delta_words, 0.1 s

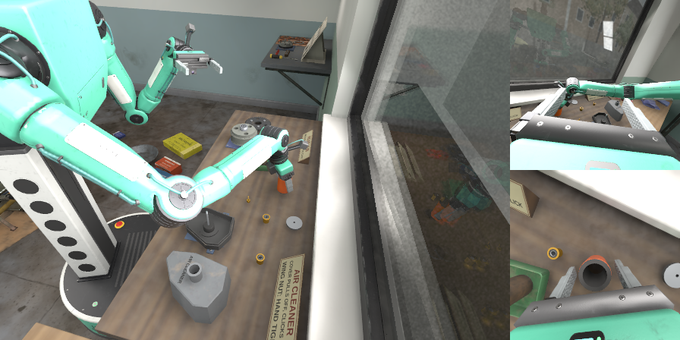R 123 636 696, 26 96 10, 38 0 -93, 74. L -162 297 859, 57 7 -82, -81 -14 -57, 110. Camera 1414, 2 64 77, 100 -2 0

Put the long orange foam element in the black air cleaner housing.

R up 1 close 35 L right 0
